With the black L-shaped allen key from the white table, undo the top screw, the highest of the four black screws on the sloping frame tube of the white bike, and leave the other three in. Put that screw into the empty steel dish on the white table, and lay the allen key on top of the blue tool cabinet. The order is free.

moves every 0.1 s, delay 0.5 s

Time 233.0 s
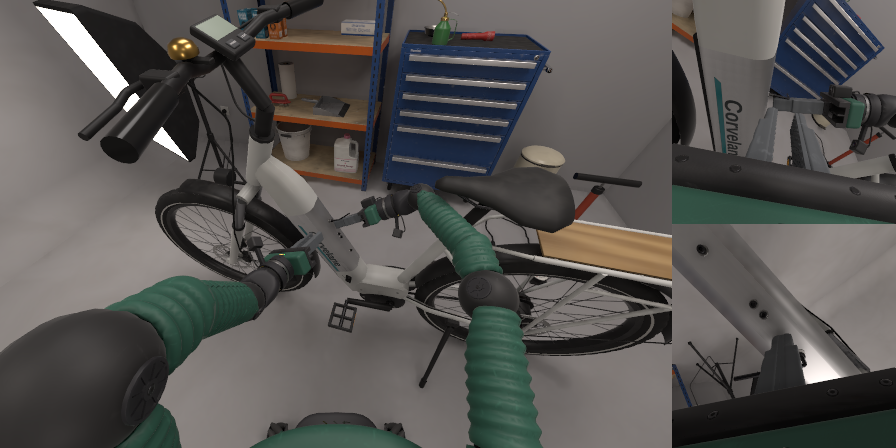C544 R501646404418554518458464417000e568605314 L488630375543527586585455472018e459551266 E500544

R489492478499498510500
R493500477496493512500
R498508479493489510500
R502514482491486505500
R507518490489486499500
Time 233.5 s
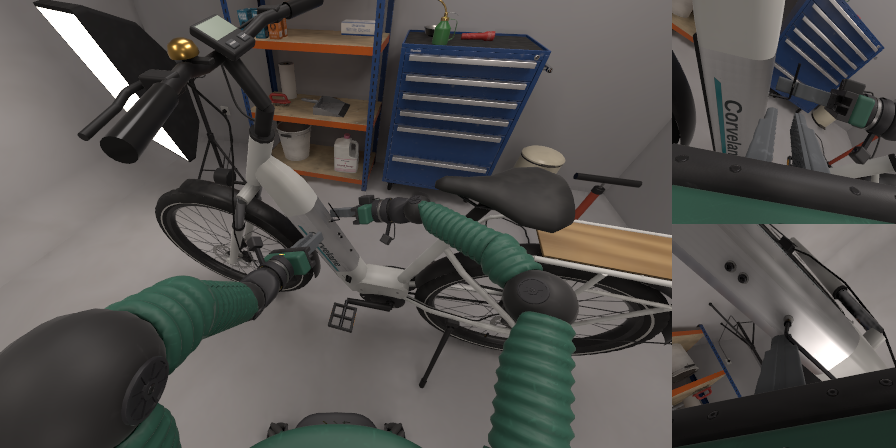C544 R496636405419540543443465425000e580593306 L488630375543527586585455472018e458551266 E500544

R510520497489487493500
R511518506490492488500
R511514513492498486500
R509505519494504486500
R506496522497510488500
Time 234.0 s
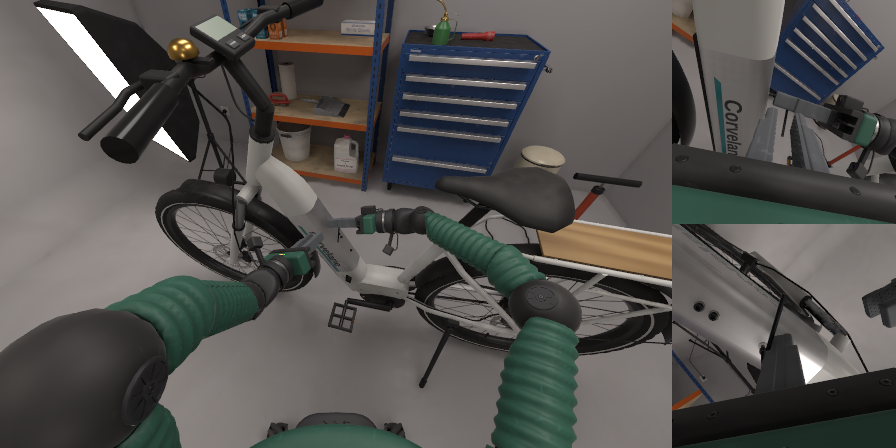C544 R495640396409532526461450423000e585600306 L488630375543527586585456472018e458551266 E500544

R501487521502514495500
R497481517506516503500
R493478509508516508500e531477482
R490477501508515510500
R488479491506511510500
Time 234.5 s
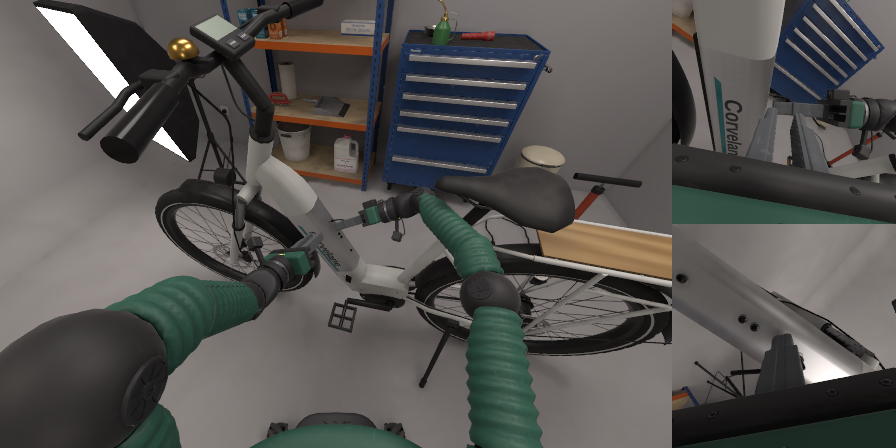C544 R501647401416552514455447428000e569605314 L488630375543527586585456472018e458551266 E500544

R488483484503505509500
R490492478499499510500
R493500477496493512500
R498508479493489510500
R502514483491486505500
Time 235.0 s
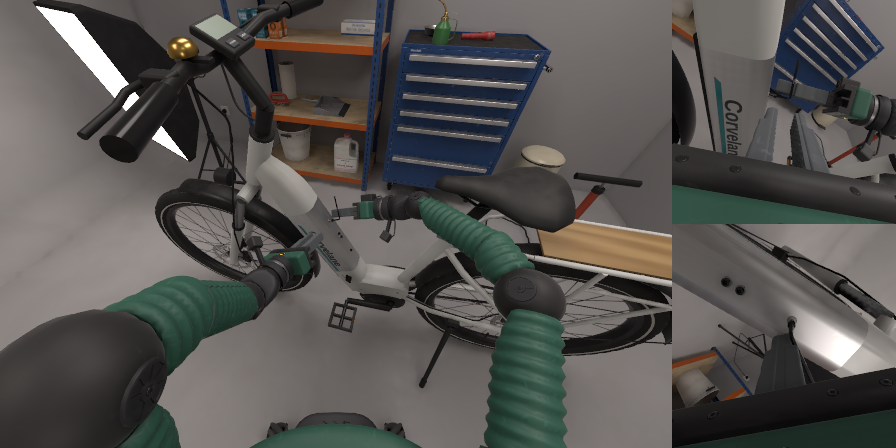C544 R498638407419543541441449437000e577594307 L488630374543527586585455472018e458551266 E500544

R506519490489485498500
R510520497489487493500
R512518506490492489500
R512513514491498486500
R509505519494505485500
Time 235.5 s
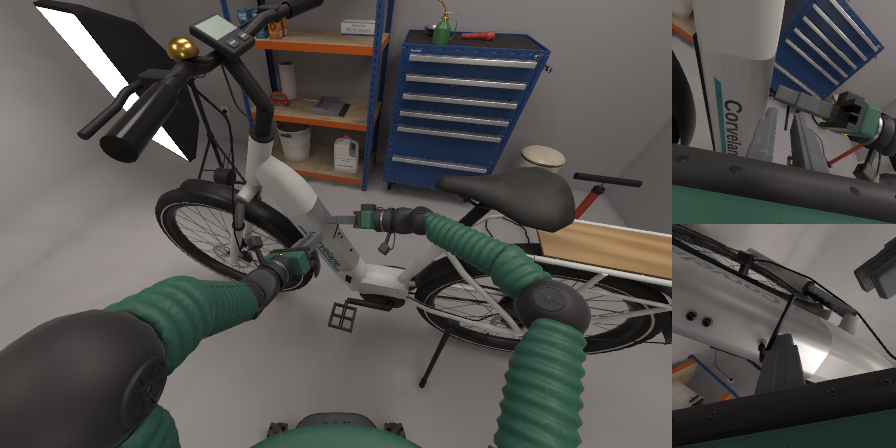C544 R494637398411531535454437437000e586598305 L488630375543527586585456472018e458551266 E500544

R505496522497510488500
R501487521502514496500
R498484517506515502500
R499487509505511503500
hold
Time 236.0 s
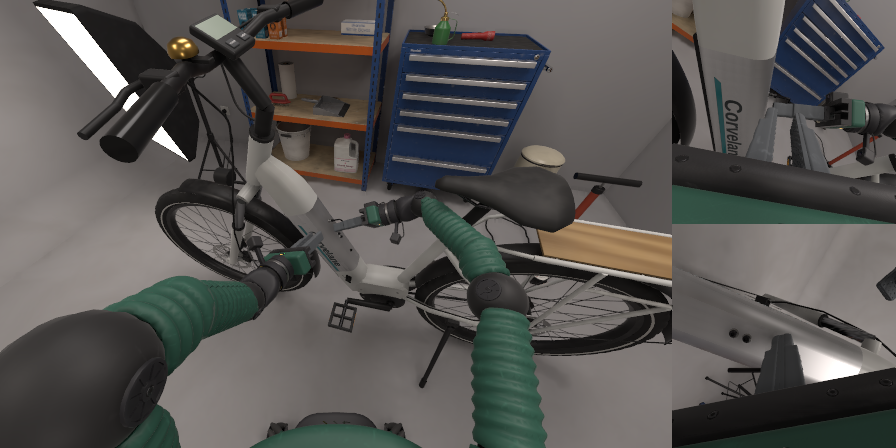C544 R500646399413548512454432443000e572605313 L488630375543527586585456472018e458551266 E500544

hold
hold
R494489499504505505500
R490481498506510509500
R489480491505510509500
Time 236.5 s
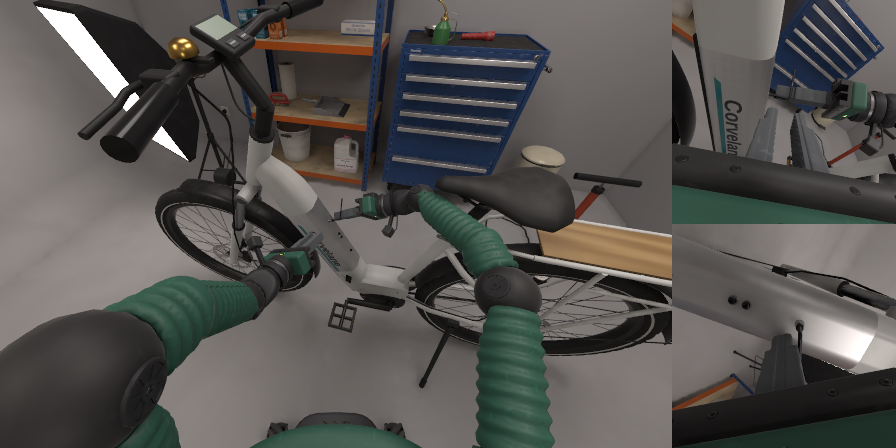C544 R501642407420551531441435452000e571597311 L488630375543527586585455472018e458551266 E500544

R488484484502506509500e524496488
R489492480499499510500
R493499478497494511500
R498507479494489509500
R501513481492486506500
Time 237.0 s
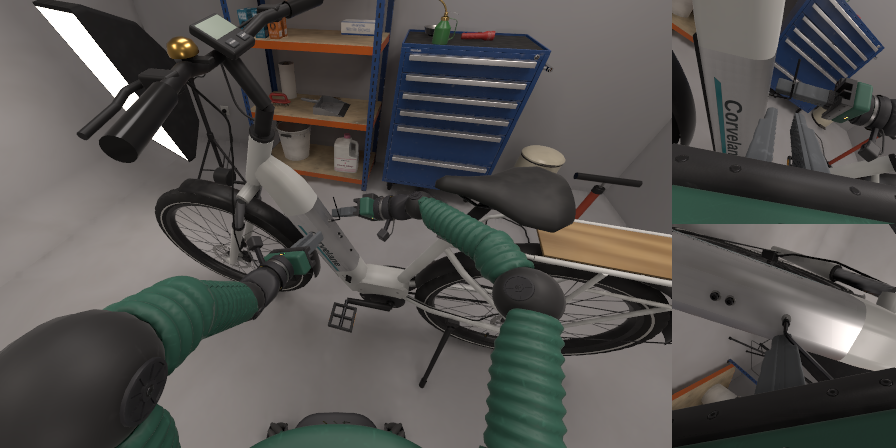C544 R498638407419543540442433454000e576594307 L488630375543527586585455472018e458551266 E500544

R506518489490486500500
R509520496489487494500
R511518504490491489500
R511514511491496487500
R510507517493503485500
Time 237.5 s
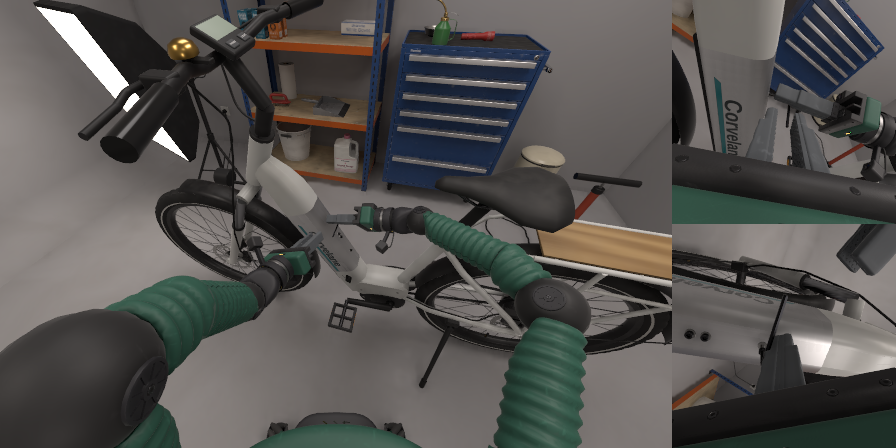C544 R495637397411531532457422454000e586597305 L488630375543527586585456472018e458551266 E500544

R507500521495508486500
R503490521500513493500
R498484518505515501500
R495479512508516507500
R492477505509515509500
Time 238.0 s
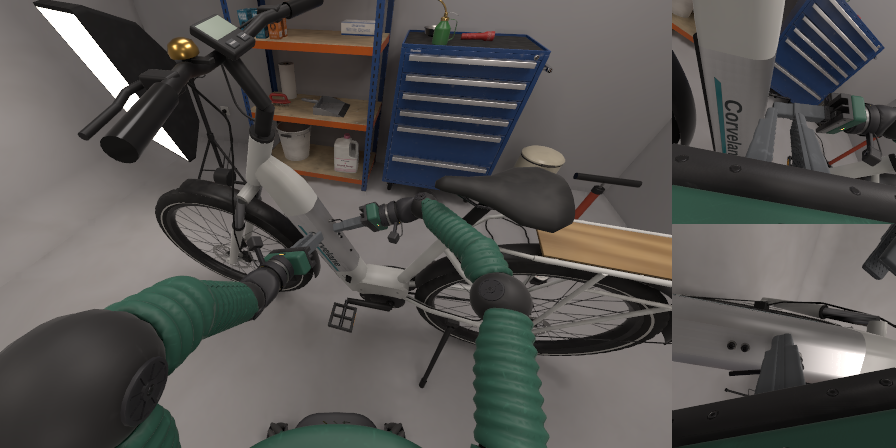C544 R499646398411544512455420460000e573605313 L488630375543527586585456472018e458551266 E500544

R490479496507512509500
R488482488504508509500
R488488481500502510500e524504491
R491495478497497511500e521514496
R495503477495491511500
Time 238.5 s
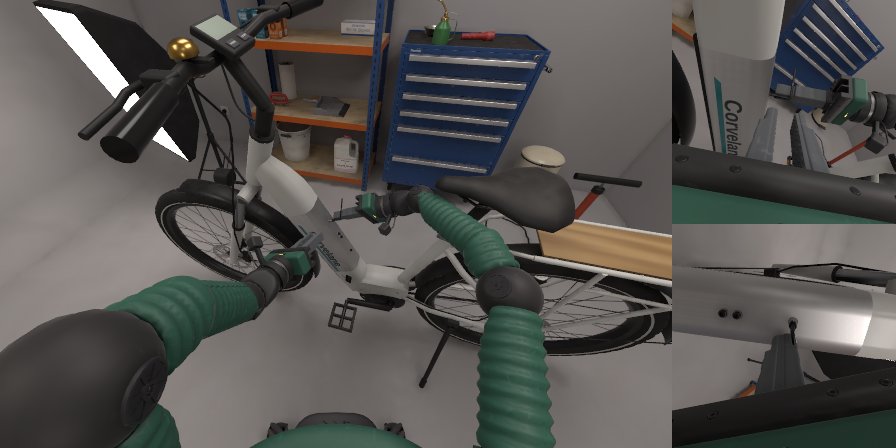C544 R500641407419548533443423471000e572597310 L488630375543527586585455472018e458551266 E500544

R499510480493487509500
R504516486491486502500
R508519492490486496500
R510519500490489491500
R511516506490493490500
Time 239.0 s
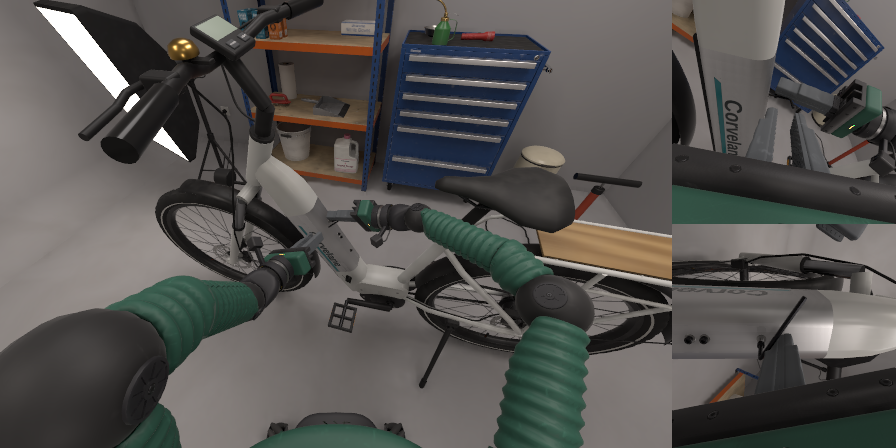C544 R495635401416534541453416473000e584594304 L488630375543527586585455472018e458551266 E500544

R507509506494496493500
R503503502498499497500
R500499500
hold
hold
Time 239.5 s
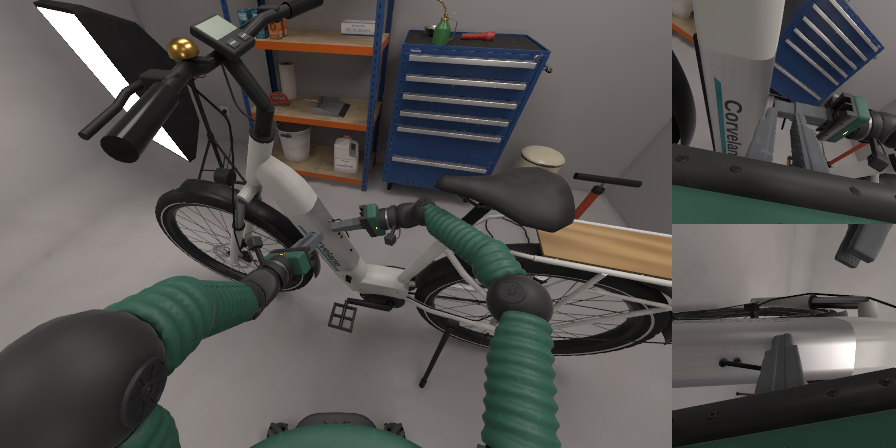C544 R498644396409540514458412479000e578602310 L488630375543527586585456472018e458551266 E500544

hold
R503500508498503493500
R506499517496507488500
R504494521499511490500
R501488520503514497500
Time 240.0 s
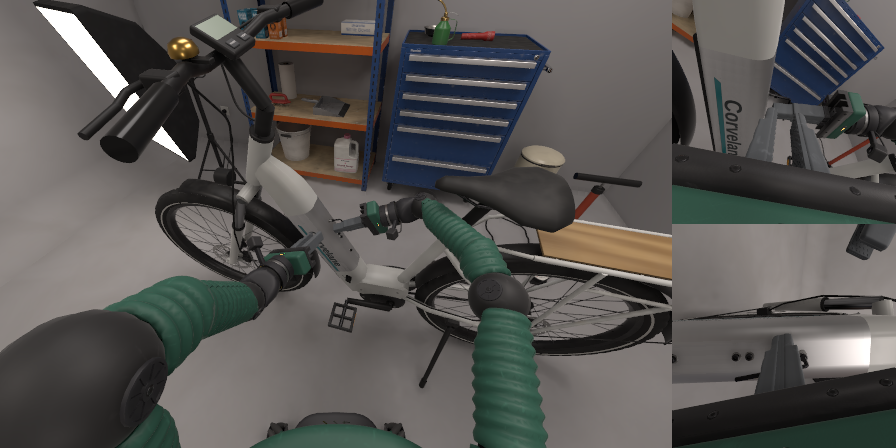C544 R499646397411544511455413481000e572605313 L488630375543527586585455472018e458551266 E500544

R497481515506515504500e512469486
R493478508508515508500e516466482
R491478500507514510500e518470481
R489481491505511510500
R489486484501505509500
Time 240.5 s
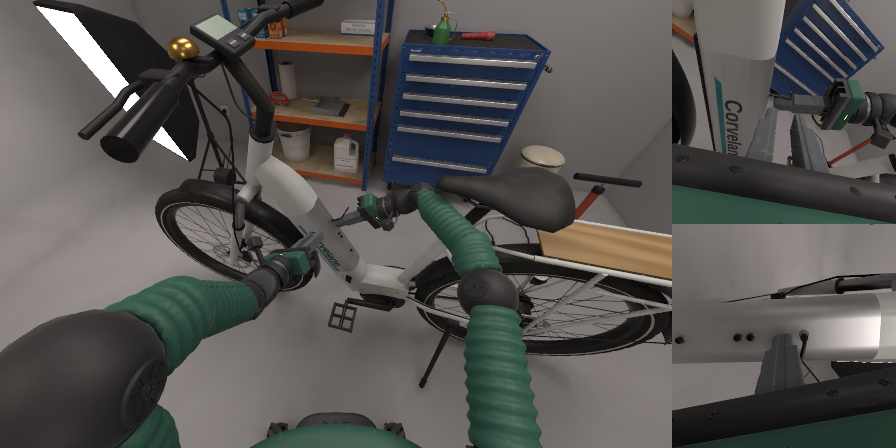C544 R501645404418554520443418489000e567603314 L488630374543527586585455472018e459551266 E500544

R490492479499499509500
R493500477496493510500
R497507479495489510500
R502513484492486505500
R505517488491486499500
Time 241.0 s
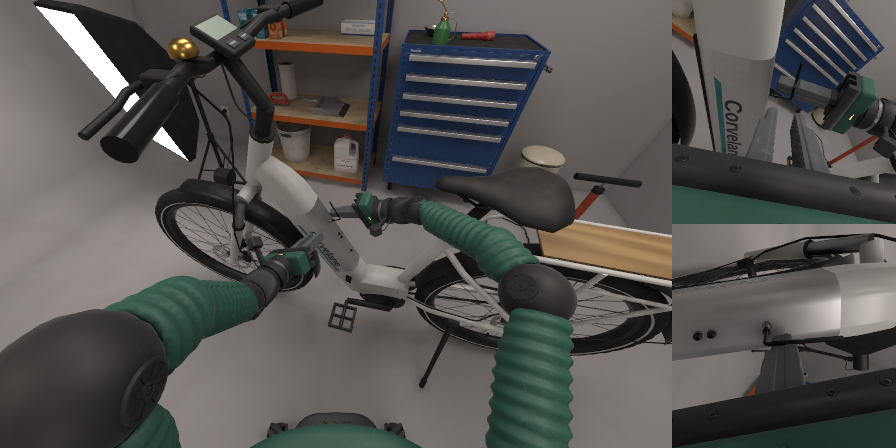C544 R497636405419539543454412493000e575588305 L488630375543527586585455472018e458551266 E500544

R504512492493490497500
R501504496497496499500
R498496499501502501500
R497491501503505503500
R498489501503506503500
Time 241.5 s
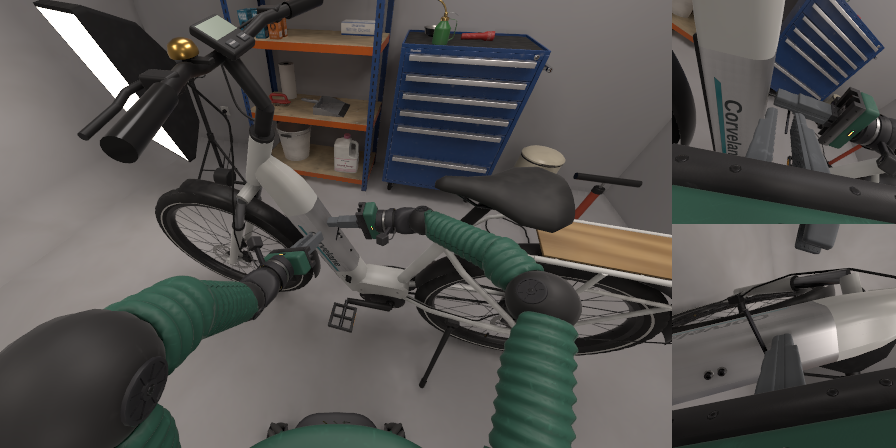C544 R495639396409532526466406496000e580593306 L488630375543527586585456472018e458551266 E500544

R502490500503506502500
R510489497503508500500
R518487494503509497500
R522486492502509496500
R521487492502509496517
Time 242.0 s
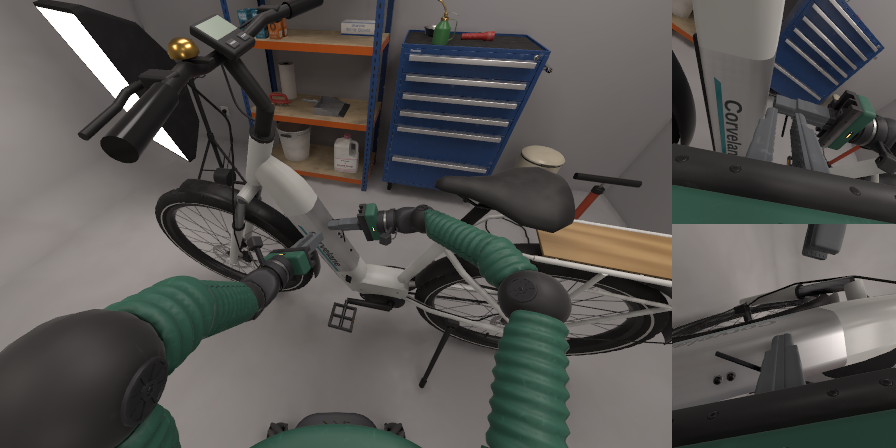C544 R495639395408531525467406497000e579595307 L488630375543527586585455472018e458551266 E500544

R520493496502509495500
R517497499502508493500
R516499502501508493500
R514499502501507494500
R509499501501504496500
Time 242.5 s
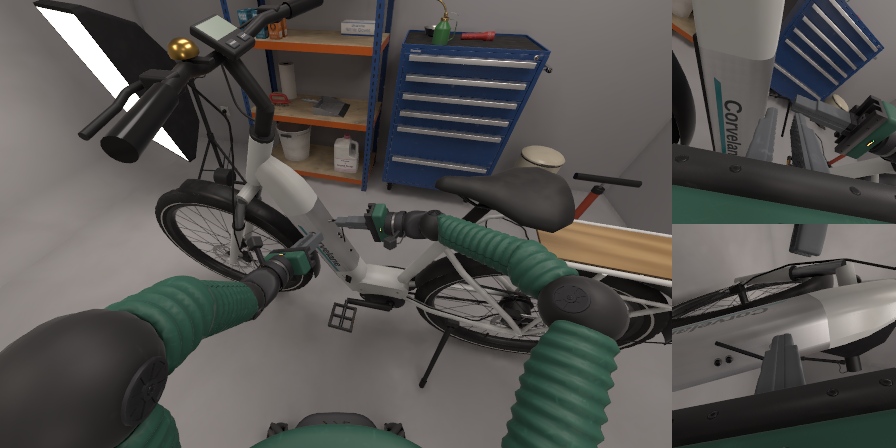C544 R503634393414532539464407498000e586586299 L488630375543527586585455472018e458551266 E500544

hold
hold
hold
R500498499
L504502504503498498500
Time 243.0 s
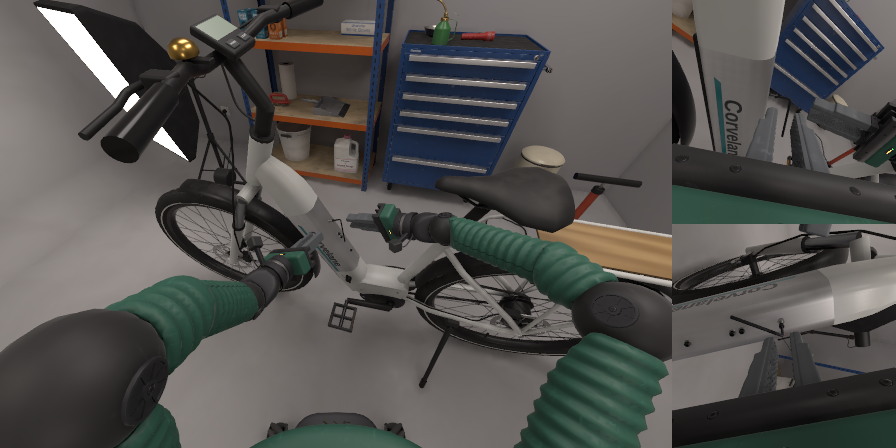C544 R511633393424539552454411501017e589578290 L488630375543527586585455472018e458551266 E500544

L512508512509495496500
L518512519513493495500
L519514521515492496500
L519514520515492495500
L519514519515492495500
L517512518513493496500
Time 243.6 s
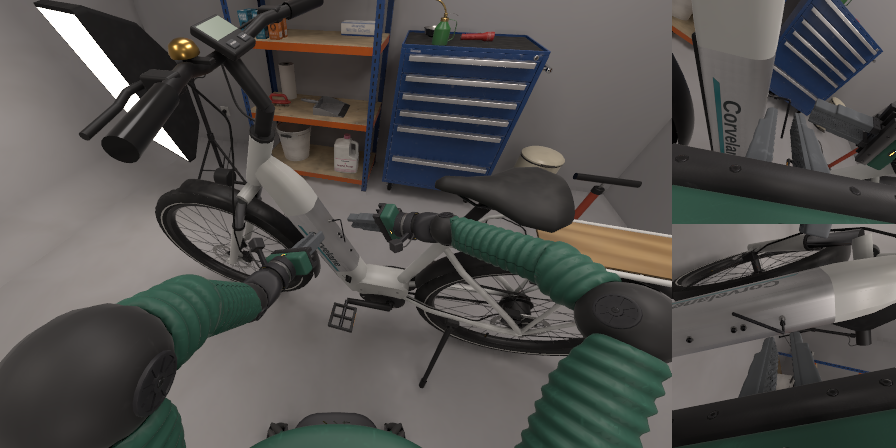C544 R512633394425540552454411501017e589577290 L489631376542523588585455472018e459551268 E500544

L513507518510494497500
L509502517506496497500
L506499515
L504497513501500500500
L503496512
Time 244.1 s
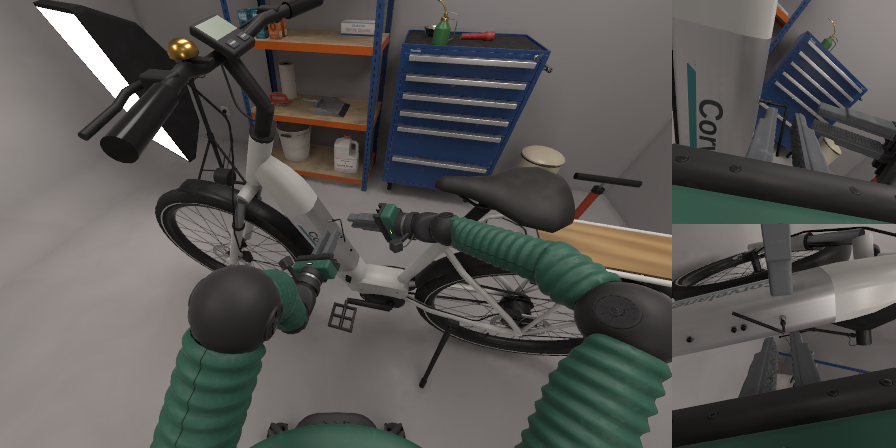C544 R512633393425540552454411501017e588577289 L499639387530497595585455472018e474567288 E500544

L502497510
hold
hold
hold
L499499499500500500482
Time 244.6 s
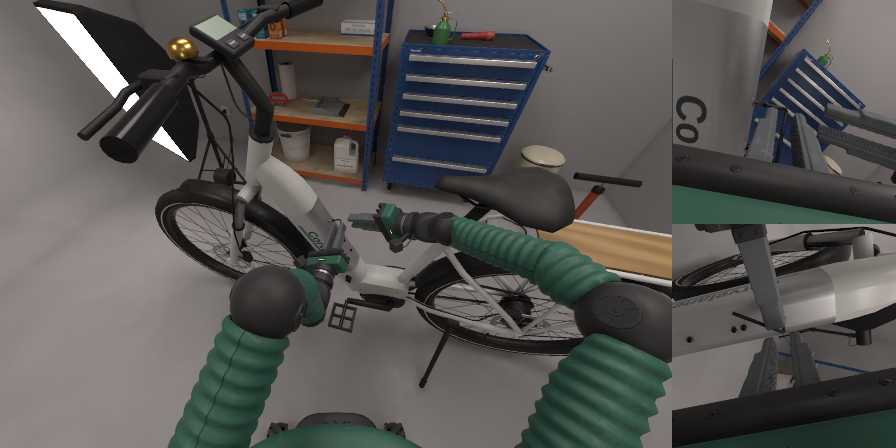C544 R512633393424540552454411501017e588577289 L503640395526489596585455472018e479577296 E500544

hold
hold
L497499500
hold
hold
L499498500
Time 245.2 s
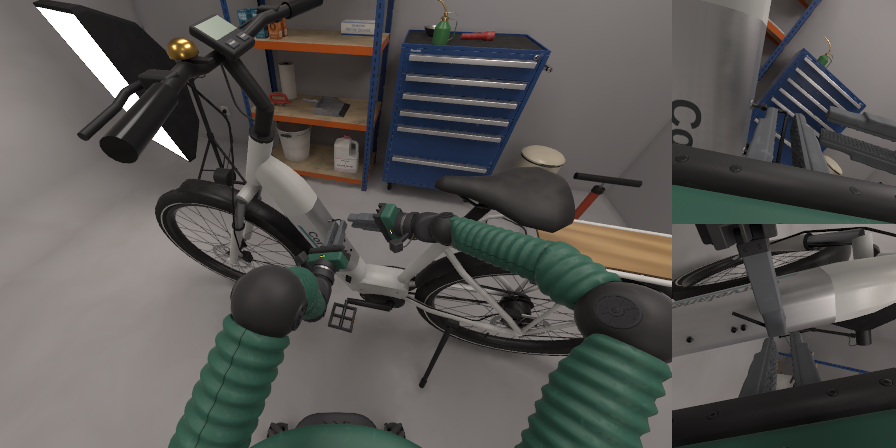C544 R512633393424540552454411501017e588577289 L504640397526489596585455472016e479577296 E500544

L501497499
L503496498
L504495498
L505495498
L504496497
L501498492e496498501
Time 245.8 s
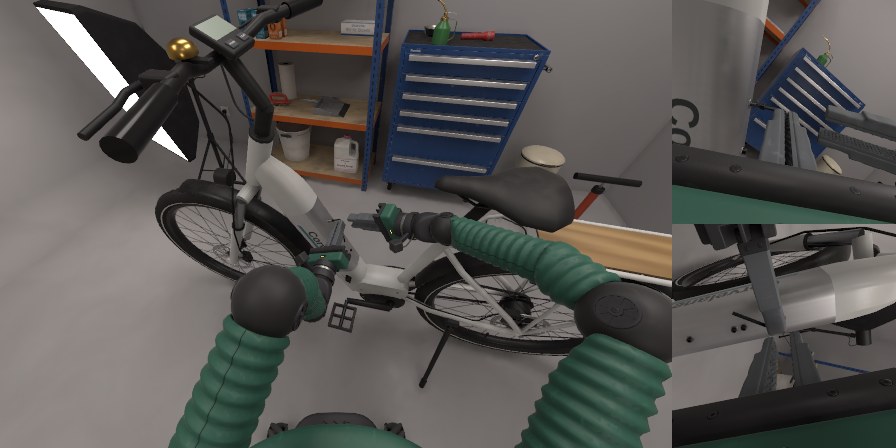C544 R512633393424540552454411501017e588577290 L504640397526489596585455472003e479577296 E500544

L498499485e493496500
L493500473
R497499500 L489502463
R489503507497494500500 L488503458
R480508514494488500500 L489503460
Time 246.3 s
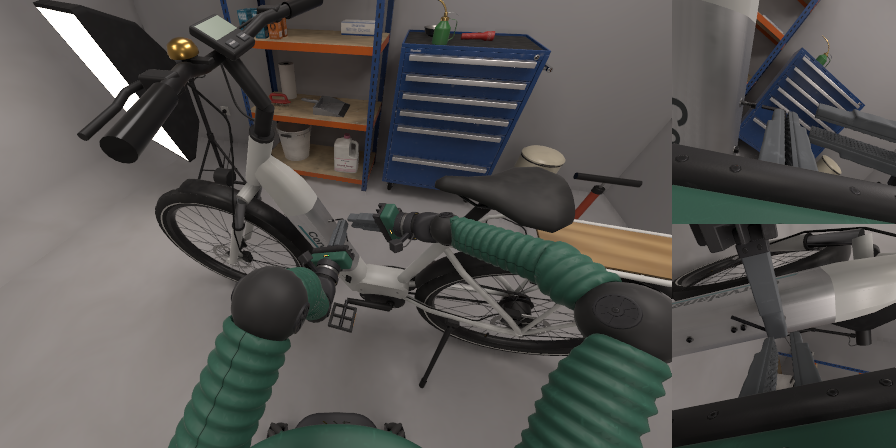C544 R512633393424540552454411501017e588577289 L506638397526490596585455472003e480576295 E500544

R475511516492486500500 L490503468
R477511513493488500500 L492501475
R482508507495491500500 L495500485
R487505504497494500500 L498499494
R493502501
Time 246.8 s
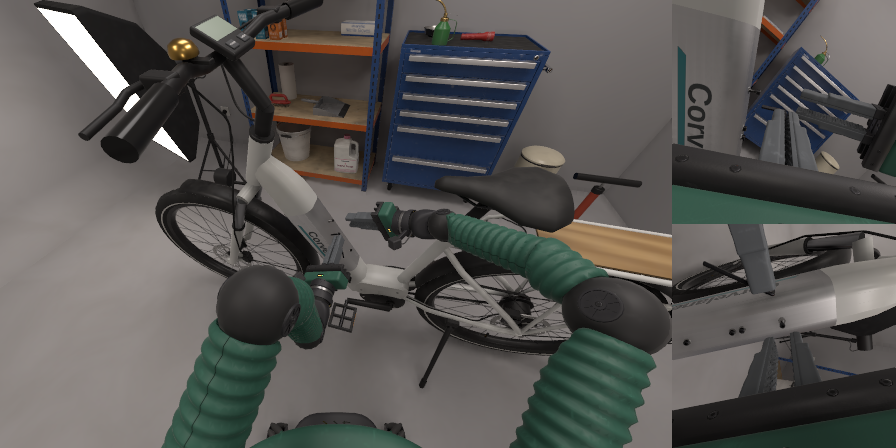C544 R509634396422541547454411500017e586578292 L502640380526490596585455472003e478572293 E500544

hold
hold
hold
hold
hold
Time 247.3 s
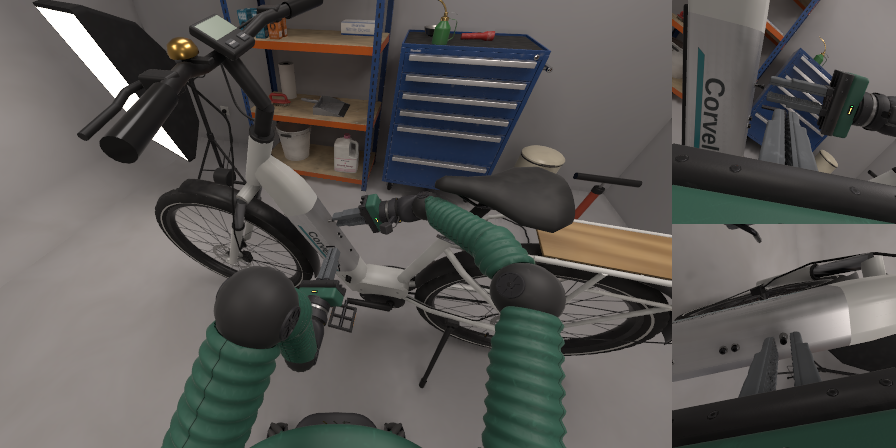C544 R500640401415545528454411501017e573590306 L500641371526490596585455472003e478571291 E500544

R498498501
R496499502
R495500502
R495501501
hold
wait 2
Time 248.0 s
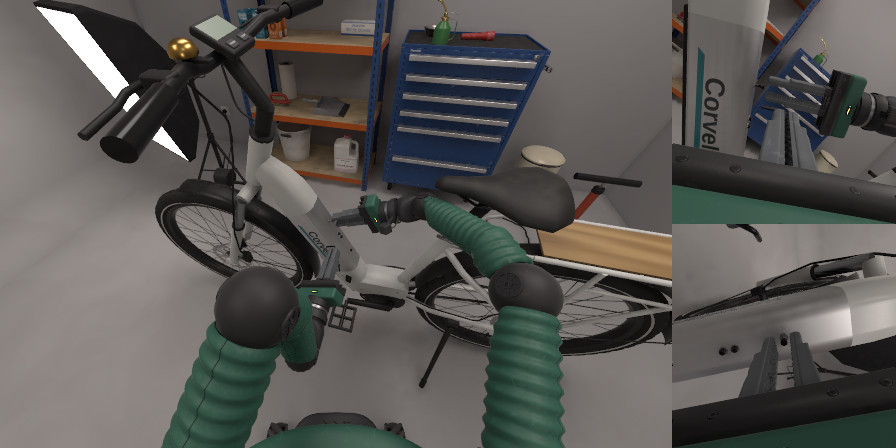C544 R500640401415544528454411501017e573590307 L500641371526490596585455472003e478571291 E500544

R499498500500500499483
hold
R499498499
hold
hold
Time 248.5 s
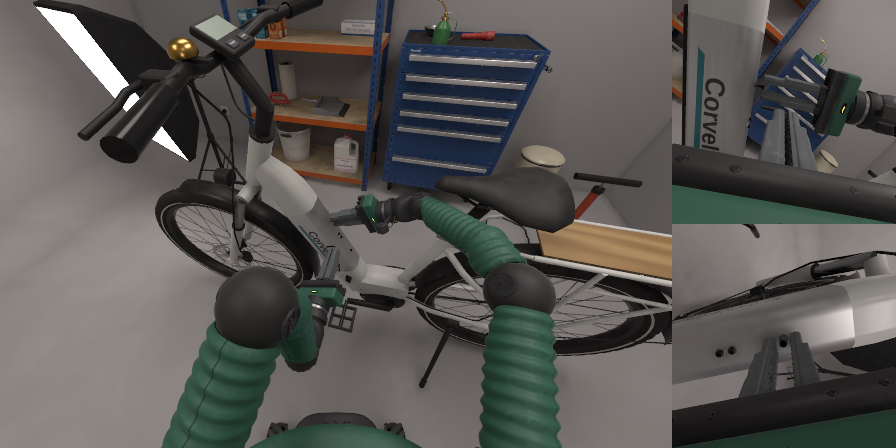C544 R498641402415544528454411501017e572591308 L500641371526490596585455472003e478571291 E500544

hold
R499498499519490494500
R499498499538480488500e509509501
R499498499546475485500
R499498499547475485500
R499499499547475485500
R500499499547475485500
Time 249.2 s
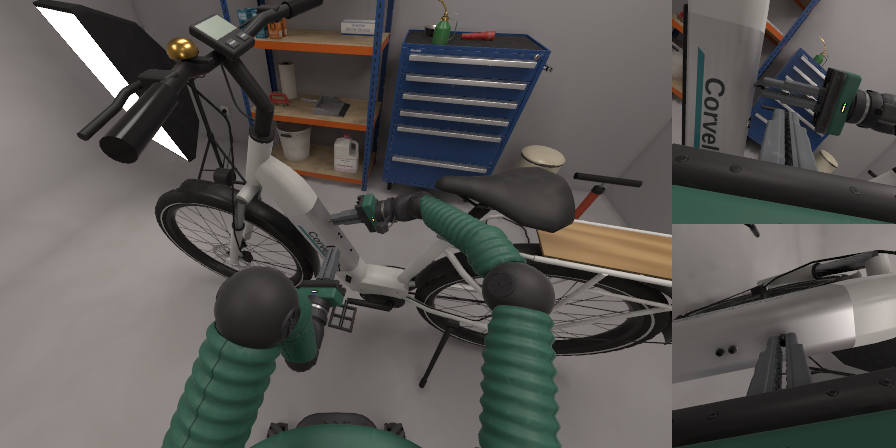C544 R498641402415545528453412501007e571591308 L500641371526490596585455472003e478571291 E500544

R500499500547475484500
R500500500547475484500e509513501
R500500501547476485500
R500500501547476485500
R500500501547476484500
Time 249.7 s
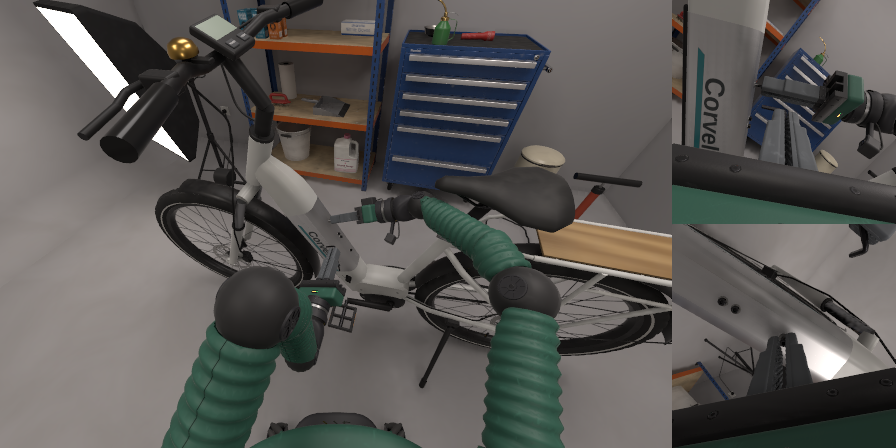C544 R498640402415545528449447432007e575594308 L500641371526490596585455472003e478571291 E500544

R500500502547476484500
R500499502547475484500
R500499503547476484500
R500499503547476485500
R500498503548476485500
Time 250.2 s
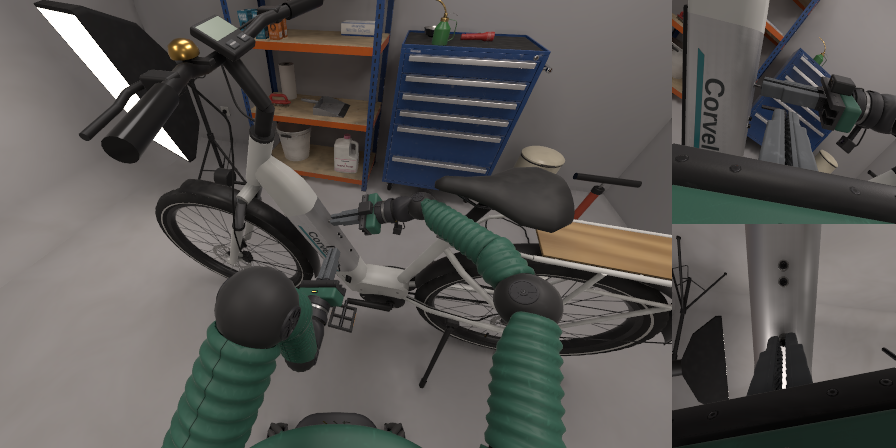C544 R498640401415545528491540409007e580600309 L500641371526489596585455472003e478571291 E500544

R500498503548476485500e504515502
R500498503548476485500
R499497503548476485500
R499497503547476485500
R499497503547476486500
